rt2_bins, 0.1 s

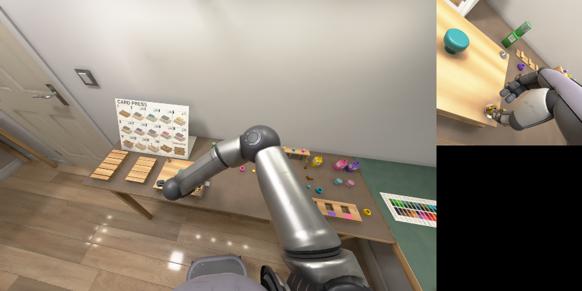R 424 66 888, 1 0 -100, 81 -59 0, 20, tips 12 23 105, 20 56 105, 6 56 105, -8 33 56. Base. Head -5 49. Camera 129 -7 1493, 66 -6 -75, -9 -100 0

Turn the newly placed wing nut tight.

0 127 128 128 128 127 174 192 128 128 128 128 128 128 128 128 128 128 128 128 128 128 128 128 128
